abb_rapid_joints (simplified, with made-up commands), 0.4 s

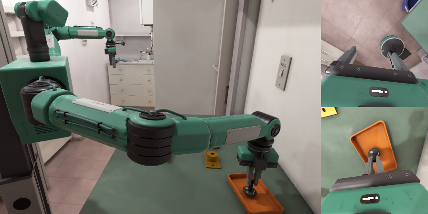R joints 89 56 -98 63 -87 82 -53, 678 -549 1070, 0 -1 -100, 86 -51 0, 11. L joints 11 120 -5 109 120 -88 14, 418 524 1319, 0 0 -100, 0 -100 0, 110. Torso joints 776. Base. Camera 189 -931 1546, 35 86 -36, 92 -38 -1
T_ROB_R: MoveAbsJ [89.3,56.2,-98.2,63.1,-86.7,82.1,-52.7], v10, fine, tool0;
T_ROB_R: g_MoveTo 10.7;
T_ROB_L: MoveAbsJ [11.4,119.7,-4.7,109.1,120.1,-87.6,14.3], v10, fine, tool0;
T_ROB_L: g_MoveTo 110.0;
Set_torso [776.2];
Set_base [0.0,0.0,0.0];

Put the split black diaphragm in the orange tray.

T_ROB_R: MoveAbsJ [88.1,56.1,-98.2,63.0,-86.9,80.9,-52.6], v40, fine, tool0;
T_ROB_R: g_MoveTo 8.0;
